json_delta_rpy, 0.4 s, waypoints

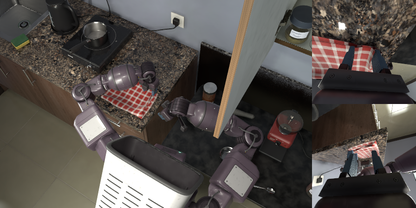R 569 160 1041, 9 52 -85, -99 17 0, 40. L 701 340 935, 0 1 -100, 1 -100 -1, 47. Camera -91 -282 2383, 43 32 -85, 54 -84 -5

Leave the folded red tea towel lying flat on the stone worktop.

{"right": {"position": {"x": 0.0, "y": 0.1, "z": 0.0}}, "left": {"position": {"x": 0.3, "y": -6.1, "z": 0.0}, "grip": 0.37}}
